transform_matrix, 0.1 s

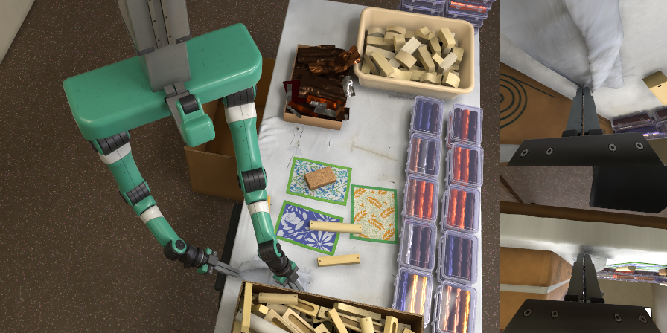R 362 30 21, 48 68 -56, -82 57 0, 2. L 511 207 17, 47 29 -84, -47 88 4, 2. Base. Camera 905 -160 1845, -44 20 -88, 40 92 0
right matrix: -0.320 -0.819 0.476 0.362 -0.456 0.574 0.680 0.030 -0.830 0.001 -0.557 0.021; gripper: 0.002
left matrix: -0.750 -0.469 0.467 0.511 -0.373 0.882 0.287 0.207 -0.546 0.041 -0.836 0.017; gripper: 0.002
base: 0.000 0.000 0.000

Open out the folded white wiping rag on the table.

right matrix: -0.318 -0.819 0.478 0.358 -0.448 0.574 0.685 0.032 -0.835 0.004 -0.550 0.028; gripper: 0.004
left matrix: -0.733 -0.474 0.488 0.508 -0.379 0.880 0.287 0.209 -0.566 0.025 -0.824 0.021; gripper: 0.000
